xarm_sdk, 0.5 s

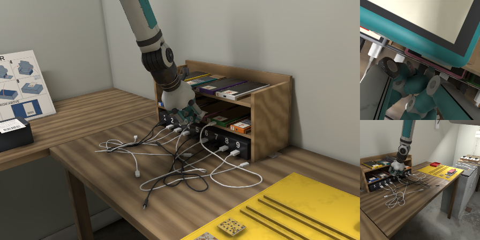R 691 112 74, 45 16 -88, -25 -92 -30, 9, tips 0 -5 134, -21 7 91, 12 15 131, 13 2 116, 10 -10 115. Base. Camera 165 -793 459, 45 83 -34, 86 -50 -7
arm.set_servo_cartesian([691.5, 112.5, 74.2, -161.4, -22.1, -22.5])
arm.set_gripper_position(49)
arm.move_thumb(0.0, -5.5, 134.5)
arm.move_index(-21.2, 7.1, 90.9)
arm.move_middle(12.0, 15.5, 131.3)
arm.move_ring(12.7, 1.6, 116.3)
arm.move_little(9.7, -10.4, 115.2)
base.move(0.0, 0.0, 0.0)

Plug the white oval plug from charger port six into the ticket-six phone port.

arm.set_servo_cartesian([691.4, 112.6, 74.2, -161.4, -22.1, -22.5])
arm.set_gripper_position(54)
arm.move_thumb(0.0, -6.4, 134.4)
arm.move_index(-20.9, 7.0, 92.4)
arm.move_middle(12.0, 17.4, 132.2)
arm.move_ring(12.4, -1.1, 113.9)
arm.move_little(10.8, -8.2, 113.7)
